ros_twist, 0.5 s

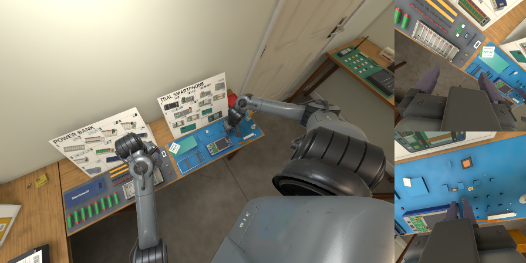R 275 -475 46, 0 0 -100, -43 -90 0, 17. L 462 -31 241, 0 0 -100, 0 -100 0, 94. Base. Head -52 66. Camera 197 -47 901, 25 -32 -91, -79 -62 0

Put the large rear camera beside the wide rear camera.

right_twist: {linear: {x: -0.006, y: -0.019, z: -0.039}, angular: {x: 0.00, y: 0.00, z: -0.22}}
right_gripper: {position: 0.017}
left_twist: {linear: {x: 0.000, y: 0.000, z: 0.000}, angular: {x: 0.00, y: 0.00, z: 0.00}}
left_gripper: {position: 0.094}
cmd_vel: {linear: {x: 0.000, y: 0.000}, angular: {z: 0.000}}
head: {pan: 0.00, tilt: 0.00}
